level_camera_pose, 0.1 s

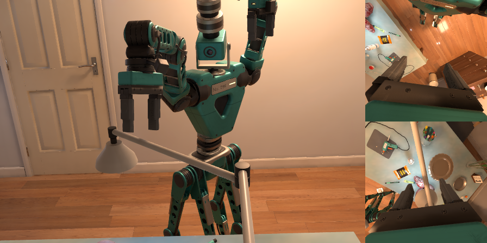R -111 310 774, -5 95 -30, -67 -26 -70, 66. L 266 196 1298, 0 100 0, 72 0 69, 94. Camera 1633, -2 37 93, 100 5 0
R472578444495595470433474430066 L566549575500600500572500569094

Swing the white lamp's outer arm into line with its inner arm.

R472577444
